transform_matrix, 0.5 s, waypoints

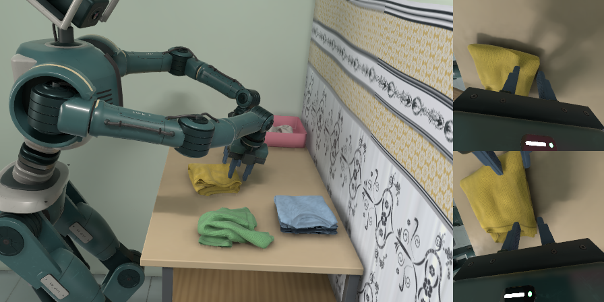R 493 93 44, -21 25 -94, 98 6 -21, 35. L 482 201 43, -20 -15 -97, 98 5 -21, 36. Base. Camera 344 -1238 646, 8 93 -37, 100 -6 6
right matrix: -0.006 0.977 -0.214 0.493 0.966 0.061 0.250 0.093 0.257 -0.206 -0.944 0.044; gripper: 0.035
left matrix: -0.078 0.977 -0.197 0.482 0.987 0.049 -0.150 0.201 -0.137 -0.206 -0.969 0.043; gripper: 0.036
base: 0.000 0.000 0.000

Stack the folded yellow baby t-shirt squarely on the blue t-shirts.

right matrix: -0.006 0.977 -0.214 0.493 0.966 0.061 0.250 0.094 0.257 -0.206 -0.944 0.022
left matrix: -0.078 0.978 -0.195 0.482 0.987 0.049 -0.150 0.201 -0.137 -0.204 -0.969 0.021
